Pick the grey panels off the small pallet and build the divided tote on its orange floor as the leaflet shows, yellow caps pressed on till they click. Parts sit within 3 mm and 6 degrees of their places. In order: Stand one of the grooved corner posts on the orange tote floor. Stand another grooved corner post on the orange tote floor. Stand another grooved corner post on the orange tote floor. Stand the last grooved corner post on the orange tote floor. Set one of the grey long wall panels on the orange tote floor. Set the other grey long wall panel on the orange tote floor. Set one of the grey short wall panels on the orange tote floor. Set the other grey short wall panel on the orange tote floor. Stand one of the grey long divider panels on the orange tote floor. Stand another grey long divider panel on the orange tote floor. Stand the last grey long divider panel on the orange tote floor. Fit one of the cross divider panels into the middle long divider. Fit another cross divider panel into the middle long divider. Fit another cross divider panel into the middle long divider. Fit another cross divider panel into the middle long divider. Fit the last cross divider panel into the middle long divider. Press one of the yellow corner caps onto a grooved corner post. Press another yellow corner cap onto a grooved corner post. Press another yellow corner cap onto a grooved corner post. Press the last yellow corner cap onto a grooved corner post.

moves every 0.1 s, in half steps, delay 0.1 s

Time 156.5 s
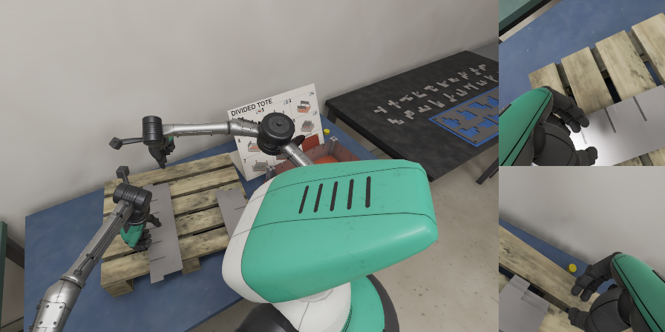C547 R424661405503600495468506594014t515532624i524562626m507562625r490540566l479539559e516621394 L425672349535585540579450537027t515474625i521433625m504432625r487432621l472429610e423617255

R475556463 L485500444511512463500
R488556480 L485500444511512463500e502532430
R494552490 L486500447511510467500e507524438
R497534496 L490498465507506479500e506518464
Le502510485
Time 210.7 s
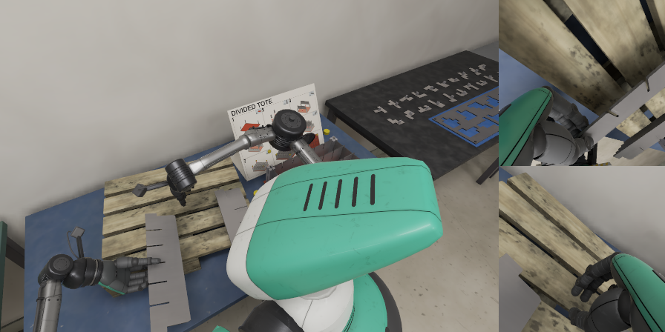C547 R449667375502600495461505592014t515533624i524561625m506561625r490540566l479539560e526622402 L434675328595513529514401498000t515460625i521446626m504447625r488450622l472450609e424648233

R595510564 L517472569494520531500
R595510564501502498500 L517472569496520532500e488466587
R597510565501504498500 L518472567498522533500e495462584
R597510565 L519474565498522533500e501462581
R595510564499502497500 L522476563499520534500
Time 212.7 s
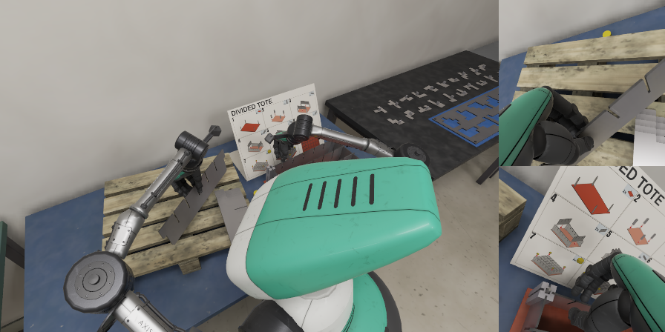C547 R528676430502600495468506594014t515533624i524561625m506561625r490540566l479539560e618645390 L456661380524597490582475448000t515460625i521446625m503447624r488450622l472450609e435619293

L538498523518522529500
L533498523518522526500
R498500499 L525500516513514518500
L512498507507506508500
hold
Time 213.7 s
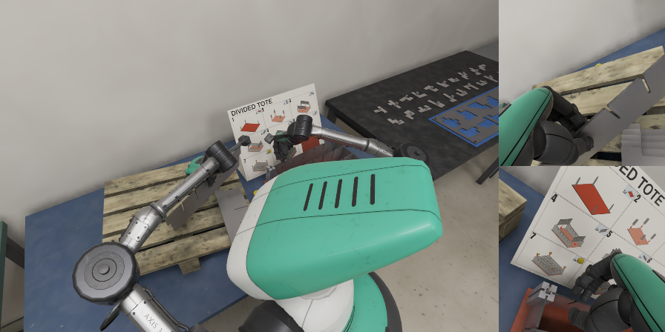C547 R528676429502600495468506594014t515533624i524561625m506561625r490540566l479539560e617645390 L463661386502600502575500434000t515460625i521446625m503448624r488450622l472450609e438616295

B491487487
B486481481
B482475474
L504496500499500502500 B478470469
B476466465
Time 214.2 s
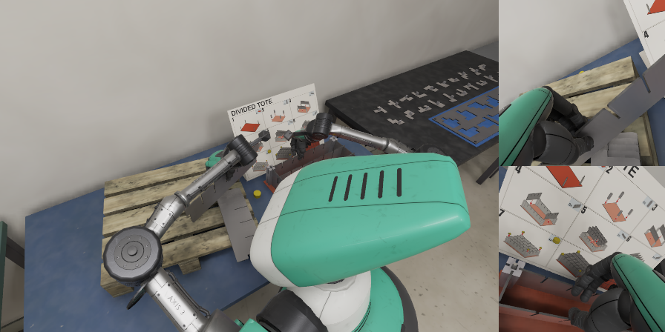C547 R548676433502600495474506596014t515533624i524561625m506561625r490540566l479539560e632644389 L480661394502600502570500429000t515460625i521446625m503448624r488450622l472450609e448616303

Lt499490496m501502499r500503499 B473463462
B471460459
B470459457
B470458457
L501498498 B470459458
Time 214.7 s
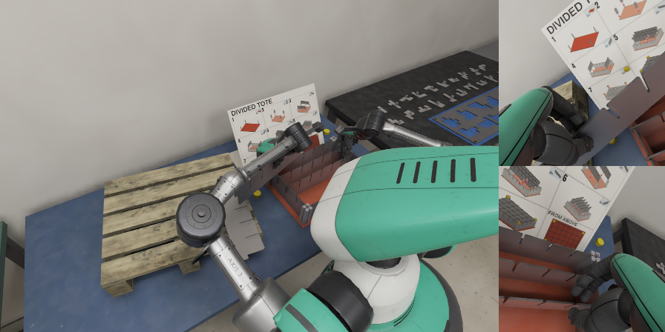C547 R593676437501600494488506599014t515533624i524561625m506561625r490540566l479539560e668645381 L521661408501600501560500420000t515461624i521446625m504448624r487451622l472450609e475616322

B471461460
B474464462
B477467466
B480471471
B483477476
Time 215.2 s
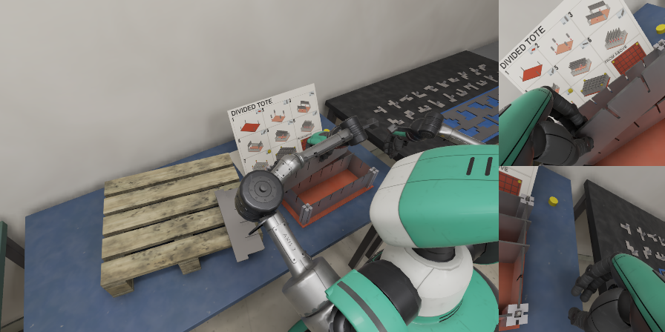C547 R636676434500600494501506600014t515533624i524561625m506561625r490540566l479539560e704645368 L560661415501600501548500412000t515461624i521446625m504448624r487451622l472450609e504616337

B487482482
B492489488
hold
hold
hold
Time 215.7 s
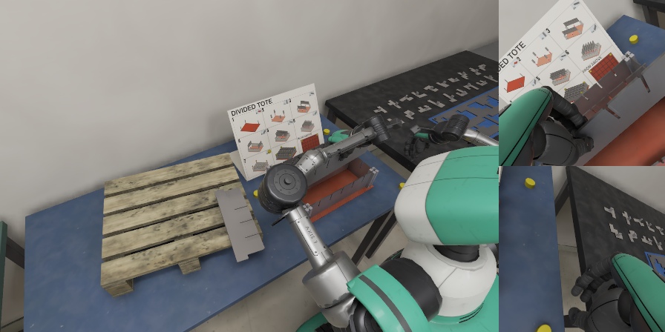C547 R650676432499600494506506600014t515533624i524561625m506561625r490540566l479539560e718645361 L574660416501600501544500410000t515461624i521446625m504448624r487451622l472450609e516616342

hold
hold
L506516501499502502500m500501500r501503498
L505536503496504503500
L505546503496506503500
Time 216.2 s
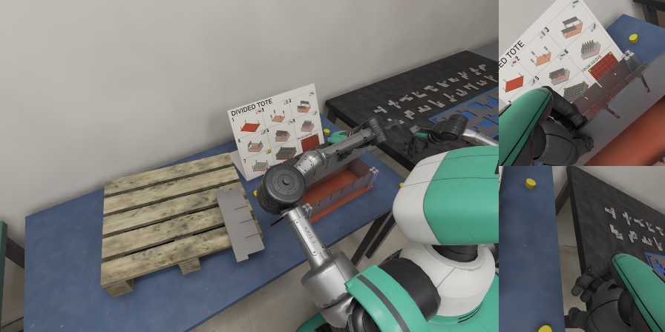C547 R650676432500600494506506600014t515533624i524561625m506561625r490540566l479539560e717644362 L574663417501600500543500410000t515461624i521446625m504448624r487451621l472450609e516616342

L508542502496506503500
L506526501r500501499
hold
hold
hold
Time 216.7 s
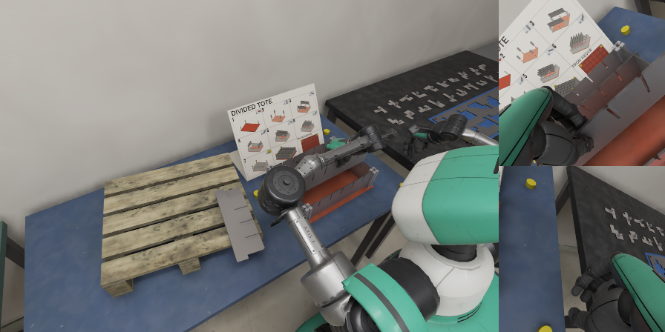C547 R650676432500600494506506600014t515533624i524561625m506561625r490540566l479539560e717645362 L575670417499600498541498409000t515461624i521446625m504448625r487451621l472450609e517620344

hold
L501510498
L501524498499500502500
L500540500
L500550500e503514506
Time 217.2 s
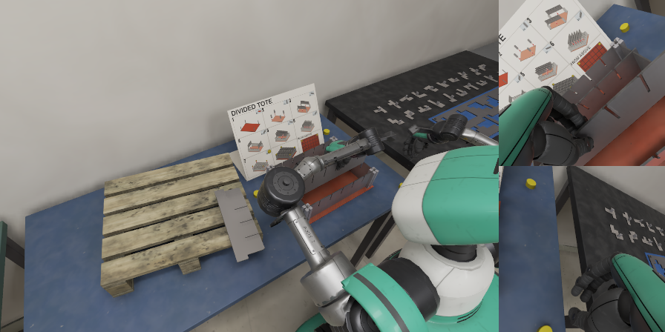C547 R650676432500600494506506600014t515533624i524561625m506561625r490540566l479539560e717645362 L575674417499600497541498409000t515461624i521446625m504448625r487451621l472450609e517621345

L499556497
L501552498
L500540500
L500526500
L501510498
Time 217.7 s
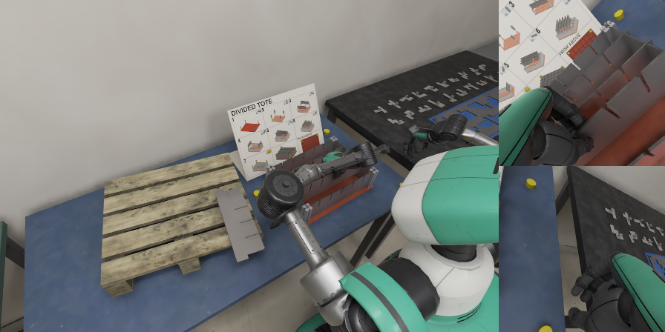C547 R650676432500600494506506600014t515533624i524561625m506561625r490540566l479539560e717645362 L574687417498600497541498409000t515461624i521446625m504448625r487451621l472450609e517626346

hold
Lt500489497m500502499r501501500
hold
hold
hold
L500518500
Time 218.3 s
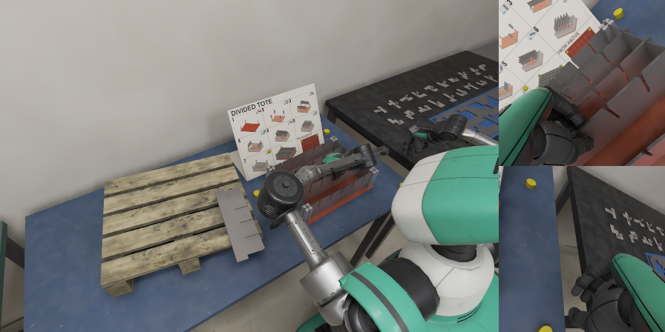C547 R650676432500600494506506600014t515533624i524561625m506561625r490540566l479539560e717645362 L574688417498600497541498409000t516461625i521446625m504448625r488450621l472450609e517627346

L498536499
L499538497
L501522498
L502510501
L500502500
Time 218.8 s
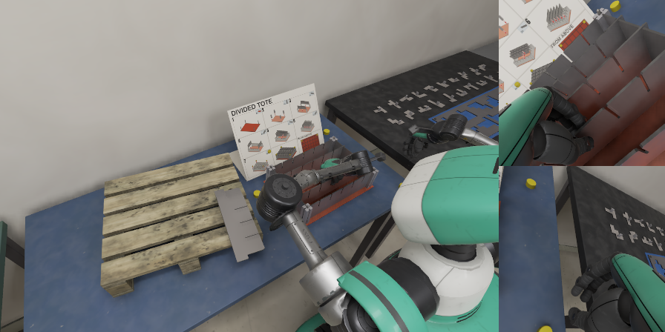C547 R650676432500600494506506600014t515533624i524561625m506561625r490540566l479539560e717645362 L574695417498600497541498409000t516461625i521446625m504448625r488450621l472450609e517631347

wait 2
Lt500492497i499506498
Lt500497499i500502499m500501499r500501500
L500500500t500501500i500499500m500499500r500499500l500499500
Lt500501500i500499500m500498500r500498500l500498500
Lt500502500i500498500m500498500r500497500l500497500
Lt500502500i500497500m500497500r500497500l500497500
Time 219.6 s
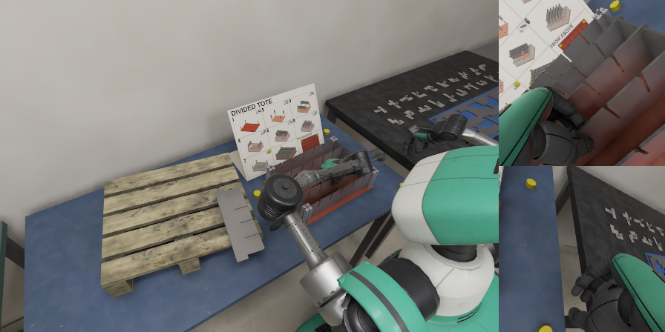C547 R650676432500600494506506600014t515533624i524561625m506561625r490540566l479539560e717645362 L574695417498600497541498409002t516463625i521445626m504446624r488449621l472448609e517631347

Lt500504500i500495500m500495501r500494500l500495500
Li500497500r500493500l500492500
Ll500494500
Lt499500499m500499500l500495500
L500492500t499501499i500499500m500498500r499497500l500497500
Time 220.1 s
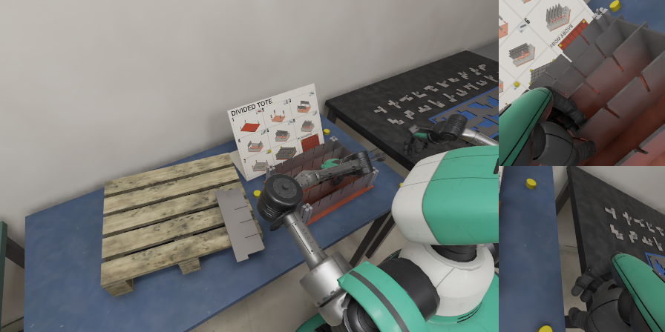C547 R650676432500600494506506600014t515533624i524561625m506561625r490540566l479539560e717645362 L574695417498600497541498409011t516467625i521441625m504441625r488441621l473439609e517631347

L500458500t500503500i500496500m500496500r499495500l500495500e500474496
L500418500t500503500m500496500r500496500e500456491
L501394498l500498500e498454487
L501400498e501460489
L501438498e504470493
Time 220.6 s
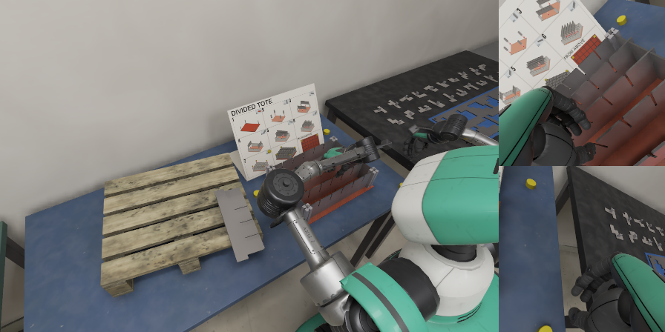C547 R650676432500600494506506600014t515533624i524561625m506561625r490540566l479539560e717645362 L575679417499600498541499409017t515469624i521437625m504437625r488436621l473434609e517624345

L500476500e502486497
hold
hold
B500500501
B499500509
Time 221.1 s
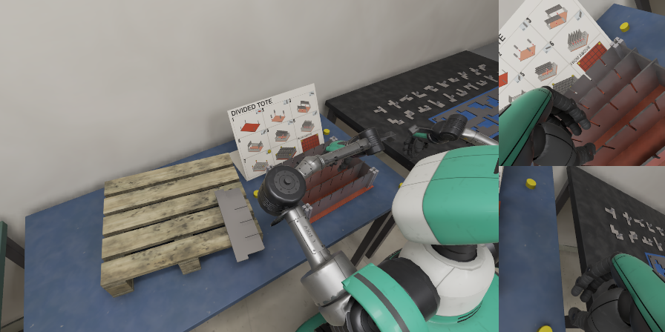C547 R650676432500600494506506600014t515533624i524561625m506561625r490540566l479539560e717644362 L575673417499600497541498409018t515469624i521437625m504437625r488436621l473434609e517620345

B497501523
B495501540
B493501555
B492501565
B491501570
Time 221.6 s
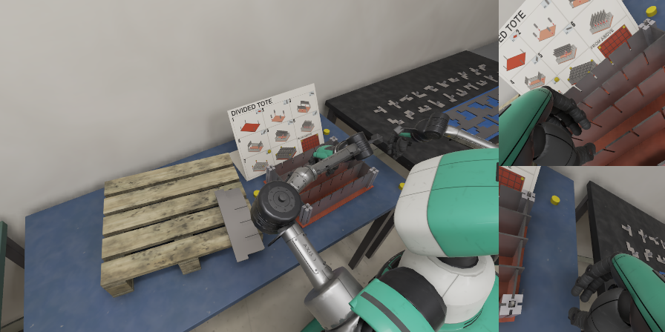C547 R632676434500600494493506600014t515533624i524561625m506561625r490540566l479539560e710644371 L560673409499600497552498415018t515469624i521437625m504437625r488436621l473434609e513620333

B491501571
B492501567
B493501558
B494501545
B496501529
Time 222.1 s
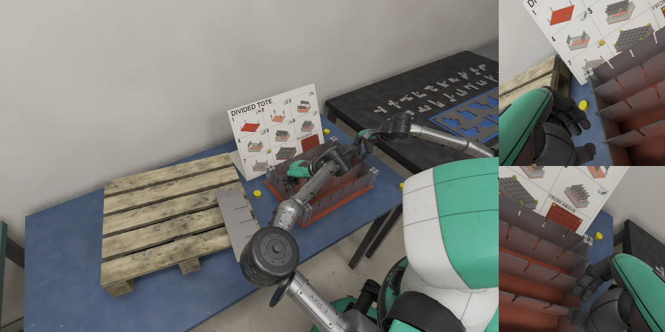C547 R602676431502600495471506595014t515533624i524561625m506561625r490540566l479539560e691644389 L536673391500600497570498429018t515469624i521437625m504437625r488436621l473434609e508620305

hold
hold
hold
hold
hold
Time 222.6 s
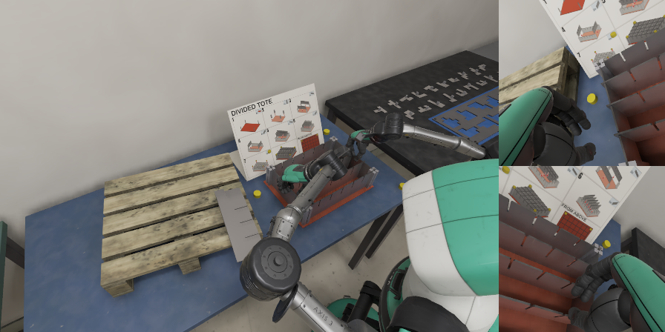C547 R597676430502600495467506594014t515533624i524561625m506561625r490540566l479539560e686644392 L533673388500600497573498431018t515469624i521437625m504437625r488436621l473434609e508620299

hold
Lt500503501i500497501m500499501
Lt500513502i501485503m500491502r500507496l501502499
Lt500528502i502470502m501476503r501521480l504516492
Lt500533499i502467498m502470501r502523463l506525476
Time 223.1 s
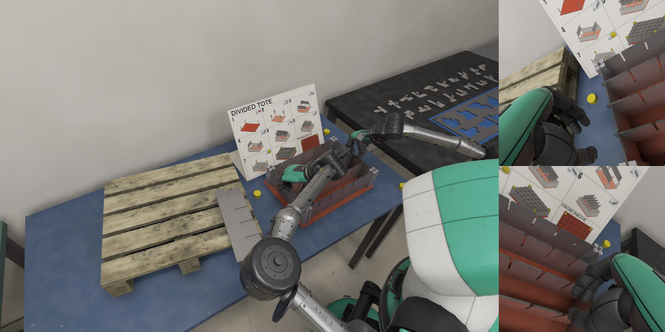C547 R597676430502600495467506594014t515533624i524561625m506561625r490540566l479539560e686644392 L533673388500600497573498431035t515478626i522426628m504431627r488442618l473436608e508620299

Lt500529496i501475495m502470498r499514456l505522460
Lm501480497r501502468l501509463
Lr501499488l500501478
Lr501500498
Lr500500498l501499497
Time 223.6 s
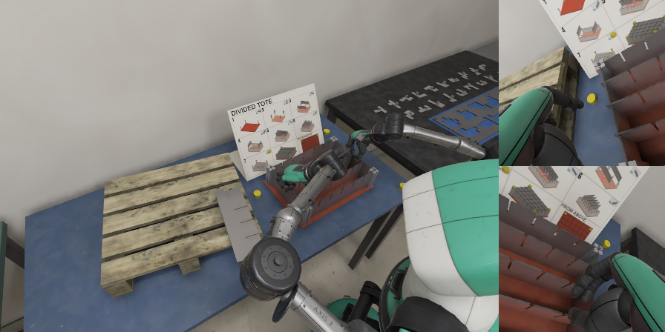C547 R597676430502600495467506594014t515533624i524561625m506561625r490540566l479539560e686644392 L533673388500600497573498431096t515512623i523399626m506394625r490460569l478462562e508620299

Lr500500498
Lr500500498
Lr500499499
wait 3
R460496482 L484498475496494486500t500492502i501500500m500503500
R416492465 L471496450492486473500t500486502i501506500m500508500
R393490454 L458496436491482467500t500484501i500509500m500512500
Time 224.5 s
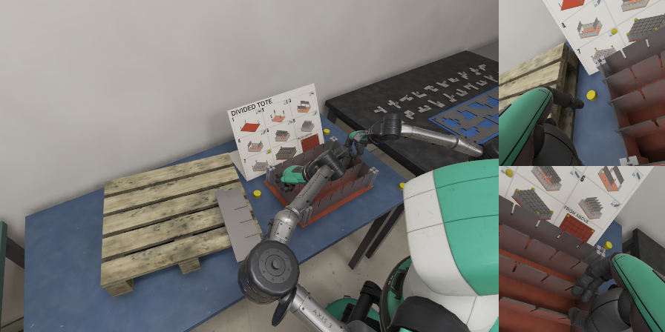C547 R592675428502600494467506594014t515533624i524561625m506561625r490540566l479539560e685644393 L532673385506600496574493433095t515508624i524400626m506396625r490460567l479461560e507621298

R393492454 L458498436491484467500t500488500i500508499m500512500
R396490456 L461498438489484466500t500490500i500508499m500512500e464518437
R398490457 L464498437489484466500t500488500i500510500m500512500e469518437
R398490457e386470540 L463496438489484466500t500487500i500511500m500512500e473518437
R396492456e384470527 L459498438489484466500t500489500i500511500m500512500e476520436
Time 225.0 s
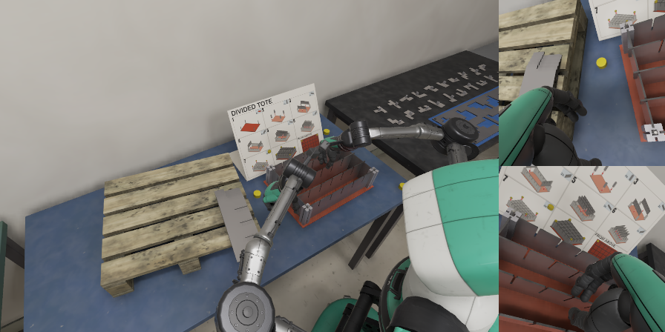C547 R565673417502600494467506594014t515533624i524561625m506561625r490540566l479539560e659636410 L524672368536593491577465446056t515487625i524416626m506416625r490460567l479461560e497626282

R396490456 L458498440489484466500t500491500i500511500m500512500
R396492456 L458498440489484466500t500502500i500502500m500501500
R398490457 L457498442489484466500t500496499i500503499m500503499r500500498l500500499
R398490457 L456498444491482467500t500499500i500503500m500503500r500500499l500501500
R399492455 L455500445491484467500t500496500i500505500m500505500
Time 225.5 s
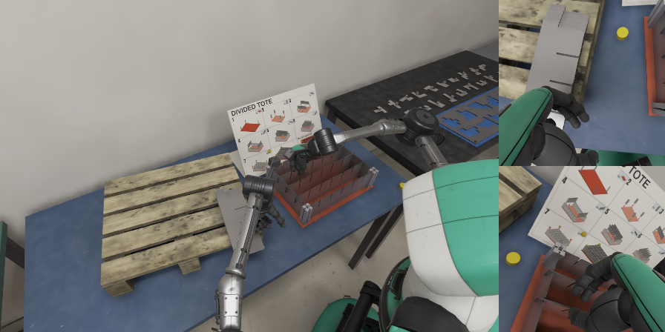C547 R538671406502600494468506594014t515533624i524561625m506561625r490540566l479539560e629630415 L514672353563577491569439462036t515478624i524427625m506427625r490460566l479460559e491632266

R399492455 L452500446489484466500t500497500i500504500m500504500
R398490457 L451500448489484466500t500496500i500501500m500501500
R396490456 L451498448491484467500t501492498i500503499m500503499r500500498l500499498e500512459
R396490456 L450500450491484467500t500499500i500501500m500501500r500500501l500499500e501510466
R398492457 L447500450491484467500t500502500i500501500r500500501l500500501
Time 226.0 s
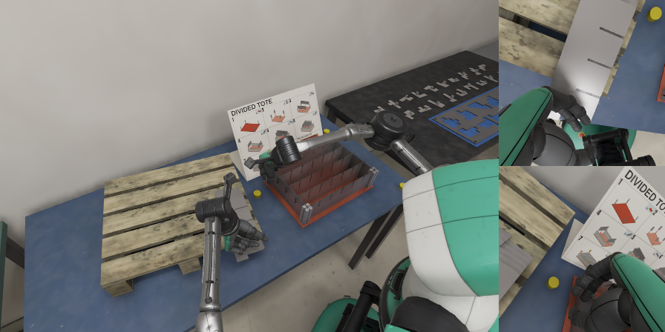C547 R511669395503600494468507594014t515533624i524561625m506561625r490540566l479539560e601627407 L502671339584554497552418477023t515471624i524432625m506433625r490460565l479461558e490637253

R400494461 L447500450489484466500
R404496463 L447498452489484466500
R423508469 L447500455491484467500
R446522477 L445500456491484467500
R469538490502500501500 L444500457491484467500
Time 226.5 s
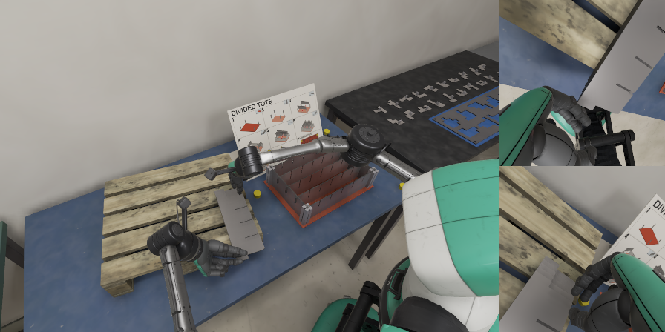C547 R488669385503600494467507594014t515533624i524561625m506561625r490540566l479539560e578627390 L489670327596528507528405490027t515474624i524432625m506432625r490460566l478461560e491641248

R484544496 L448500462491486470500
R494532499 L467500477495492481500
L489500491
L501498498498500499500
hold
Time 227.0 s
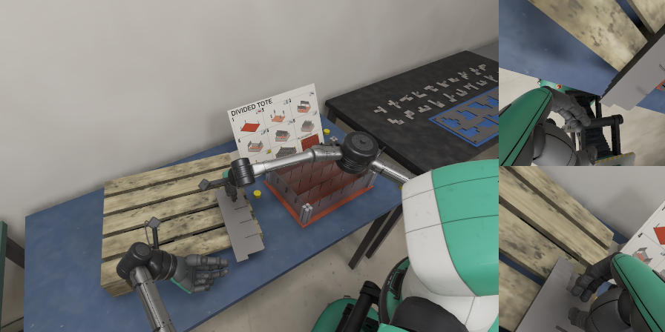C547 R485676384502600494467506594014t515533624i524561625m506561625r490540566l479539560e575630386 L480669321598511515511401496027t515474624i524432625m506432625r490460566l478461560e490644249

hold
R496522516 L504518500498496492500
R491540529 L507536499495490484500e500514496
R492536523 L509550505494490483500
R497516505 L511554513495494488500
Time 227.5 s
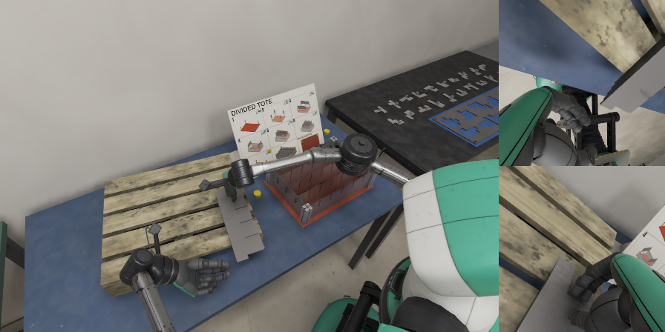C547 R484681388503600494467506594013t515533624i524561625m506561625r490540566l479539560e575632387 L481674321598504519504400499027t515474624i524432625m506432625r490460566l478461560e491645248

R504504489 L515562522
R510504478 L514562524499498497500
R514504462500498500500t500498501 L508540518
R517504448498496499500
R520504440498496499500t500497501 L500500500
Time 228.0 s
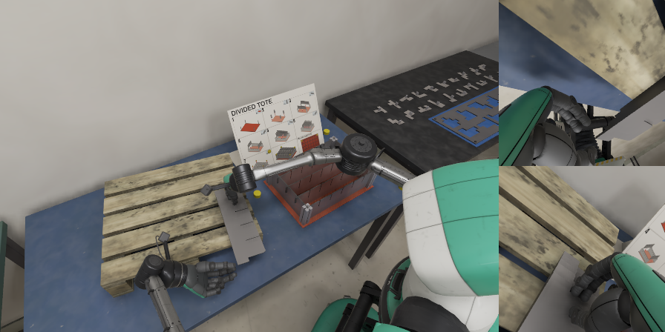C547 R485682383502600494467506594012t515535624i524561625m506562625r490540566l479539560e575633387 L484687326598500521500400501027t515474624i524432625m506432625r490460566l478461560e491651252

R521504438498496499500
R522504439t499496501
R521506441498496499500
R522506439t499496501
R521506441499496497500t499495501
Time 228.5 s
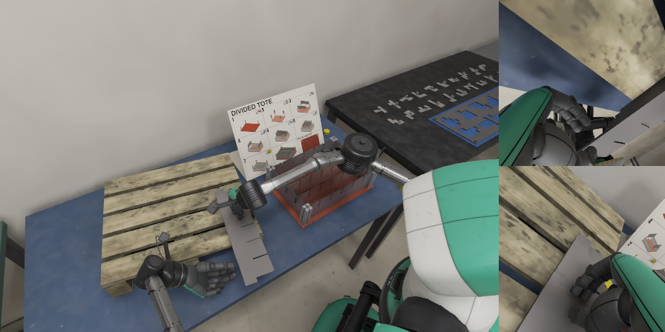C547 R490682369502600494464507593012t515534624i524561625m506561625r490540566l479539560e575632387 L484687326598500521500400501027t515474624i524432625m506432625r490460566l478461560e491651252

R513506459m500499500
hold
Rt499495501
hold
hold
L520498509t500496500i500504500m500504500
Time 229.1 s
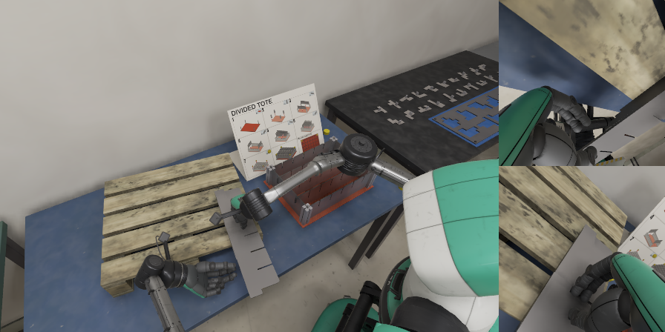C547 R492682362503600493463507593014t515532624i524561625m506561625r490540566l479539560e574632386 L484686326598500521500400501027t515474624i524432625m506432625r490460566l478461560e491651251

L540498518500498500500i500501500m500502500r500500499l501500499
L552500522t500499500i500501500r500499500
L547500519500496500500t500499500i500501500m500501500r500499500
L529500514t501492498i499505499m500504499r500500499l500500499
L510500506t500501500i500499500m501500500r500501500l500500501
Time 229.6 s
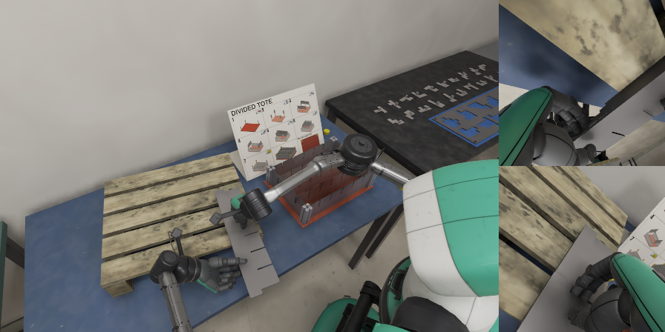C547 R492682362503600493463507593014t515532624i524561625m506561625r490540566l479539560e574632386 L493686330598501522500400501022t515471624i524434625m506435625r490459566l479461559e491652248

Rm499500499 Lt500495499i500502500m500503499r500500499l500500499
Lt499502502i501500501m500501501r500500501l500500501
Rm500501500 Lt499499501i500504501m500504501
Lt500498501i500505500m500504501
Lt500495500i500506500m500505500
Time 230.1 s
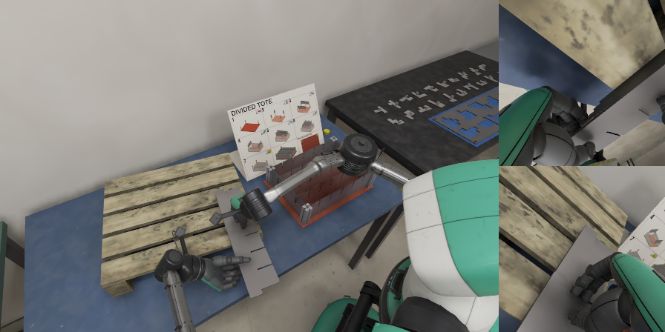C547 R492682362503600493463507593014t515532624i524561625m506561625r490540566l479539560e574632386 L494687330597501523500400501015t515468625i524437626m506438625r490460566l479461560e491652248

Rt500497500 Lt500495500i500506500m500506500
Lt500495500i500506500m500506500
Lt500495500i500507500m500506500
Lt500497499i500502499m500502499
Rt500501500i500498500m500499500 Lt501491496i499504497m500504497r500500498l500500498
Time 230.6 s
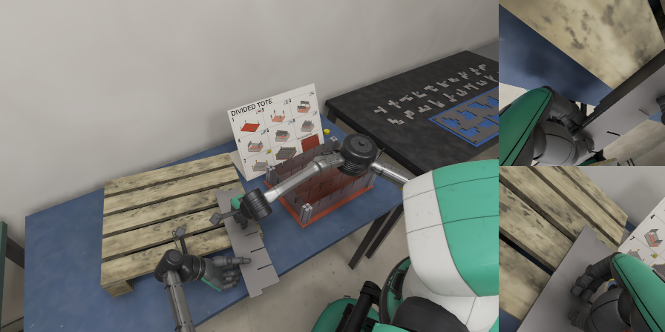C547 R492682362503600493463507593014t515532624i524561625m506561625r490540566l479539560e574632386 L494687330597501523500400501001t515462625i524446626m506447626r490460566l479461560e491652248

Rt501506499i499497499m500497499r500500498l500500498 Lt502484493i498506496m499507495r500500497l501500497
Rr500500497 Lt502482493i498507497m499508496r500500497
Rt501507499i499497499m500497499r500500497l501500497 Lr500500497l501499497
Rt500505498i500497499m500497499r500500497 Lr500500497
Rt500503499r500500497l501501498 Lr500500497l500500498
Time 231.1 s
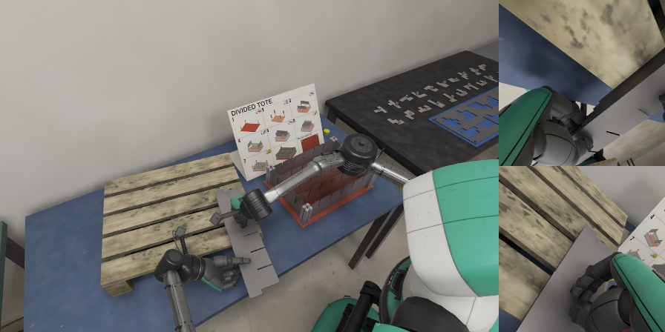C547 R492682362503600493463507593008t516537623i523559625m506560625r490540563l478539557e574632386 L494686330597501523500400501000t515461624i523448625m506448625r490460563l479461556e491652248

Rt500499500i500499500m500498500r500500497l501501498 Lr500500497l500500498
R502496497t499490502i501507501m500505501r500500504l500500504 L500500500
R499460502t499488502i501509501m500506501 Lr500499497l500499498
R497420510t499495502i501505502m500503501r500501504 L500496500e498492499
R504406521t500501500i500499500m500498500r500500501 L497474498e498484499
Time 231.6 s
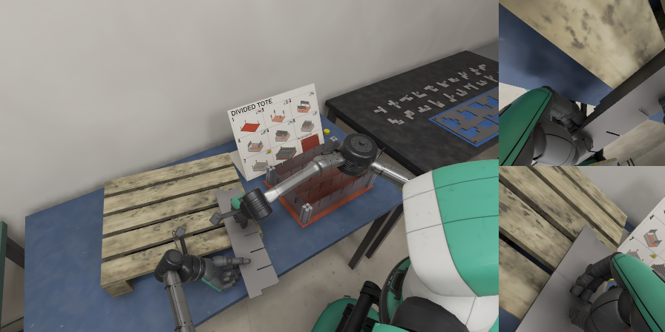C547 R492680362503600493463507592017t515532624i524563625m506563625r490540565l479539559e574631386 L494687330597500523500400501000t515461624i523448625m506448625r490460559l479460553e491652248

R516422534t500503500i500496500 L492452498m499508495r499499499l500499499e497480501
R535456556 L492440502500500504500
R552492575 L494444510498498508500
R563510588500502500500 L497452526496496516500i498510496m500506497r500499499
R566516591 L499460538493494526500
